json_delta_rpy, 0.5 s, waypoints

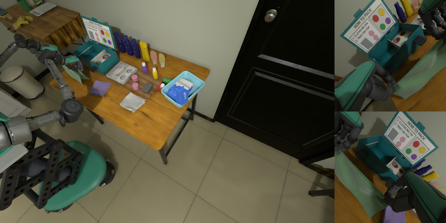R 581 39 842, 0 0 -100, 99 14 1, 0, tips 16 38 124, 21 51 126, 8 49 125, -13 47 122, -27 49 110. L 598 231 841, -1 1 -100, -95 30 1, 0, tips 16 -37 124, 21 -51 126, 8 -50 126, -13 -47 122, -27 -49 109. Base. Camera 230 -888 1528, 42 30 -86, 48 -87 -7

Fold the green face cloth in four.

{"right": {"position": {"x": 29.1, "y": -1.0, "z": -10.0}, "rotation": {"roll": 0.7, "pitch": -4.7, "yaw": 0.0}, "grip": 0.01, "thumb": {"thumb_x": 3.5, "thumb_y": 33.7, "thumb_z": -17.8}, "index": {"index_x": -1.6, "index_y": -18.9, "index_z": -9.4}, "middle": {"middle_x": -2.6, "middle_y": -9.7, "middle_z": -5.6}, "ring": {"ring_x": 0.0, "ring_y": 0.5, "ring_z": 0.0}, "little": {"little_x": 0.1, "little_y": 0.0, "little_z": 0.0}}, "left": {"position": {"x": 29.1, "y": -1.0, "z": -10.0}, "rotation": {"roll": -1.3, "pitch": -4.6, "yaw": 0.4}, "thumb": {"thumb_x": 4.5, "thumb_y": -35.7, "thumb_z": -18.0}, "index": {"index_x": -2.1, "index_y": 19.3, "index_z": -9.4}, "middle": {"middle_x": -3.5, "middle_y": 10.3, "middle_z": -6.0}, "ring": {"ring_x": 0.0, "ring_y": -0.5, "ring_z": 0.0}}, "base": {"forward": 0.0, "left": 0.1, "turn_left": 0.0}}
